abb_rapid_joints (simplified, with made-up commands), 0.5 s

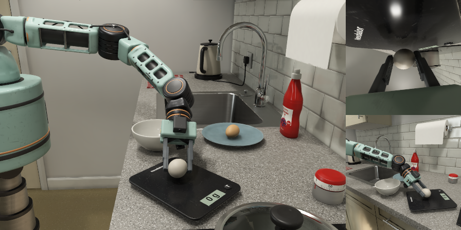R joints 32 95 -71 72 -147 -34 65, 153 -722 45, -63 -53 -57, 70 -71 -10, 45. Torso joints 290. Camera -300 -1117 387, 70 63 -32, 67 -74 0
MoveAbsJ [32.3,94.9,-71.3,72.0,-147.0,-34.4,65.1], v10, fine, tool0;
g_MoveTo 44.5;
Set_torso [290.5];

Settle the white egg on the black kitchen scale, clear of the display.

MoveAbsJ [31.9,96.9,-72.6,71.8,-145.8,-34.1,65.2], v20, fine, tool0;
g_MoveTo 43.1;
